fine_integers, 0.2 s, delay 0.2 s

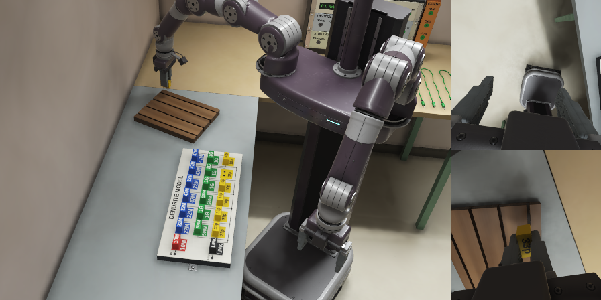R 30 -696 92, 0 0 -100, -96 -27 0, 18. L 503 241 246, 0 0 -100, 0 -100 0, 94. Base. Camera 1270 464 1270, -61 -42 -67, -60 80 4
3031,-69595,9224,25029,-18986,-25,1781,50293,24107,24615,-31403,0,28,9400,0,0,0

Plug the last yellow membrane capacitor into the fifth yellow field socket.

6407,-62386,10964,27673,-14973,-62,0,50303,24144,24603,-31406,0,32,9400,2,0,1
